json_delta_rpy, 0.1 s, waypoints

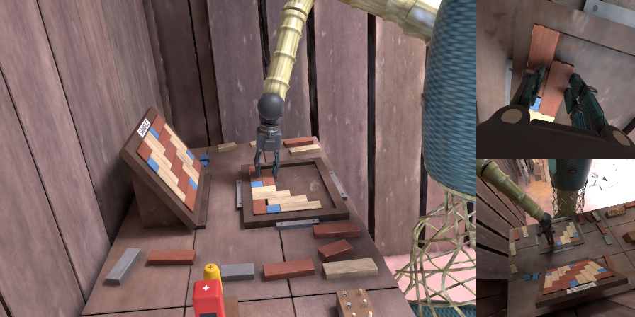R 641 -188 44, 13 4 -99, -96 -24 -14, 46. Base. Camera 408 971 642, 25 -87 -42, -97 -23 -10

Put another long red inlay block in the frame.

{"arm": {"position": {"x": -0.8, "y": -0.2, "z": 3.7}, "rotation": {"roll": -0.4, "pitch": 0.6, "yaw": -0.4}}, "base": {"forward": 0.1, "left": 0.0, "turn_left": 0.0}}
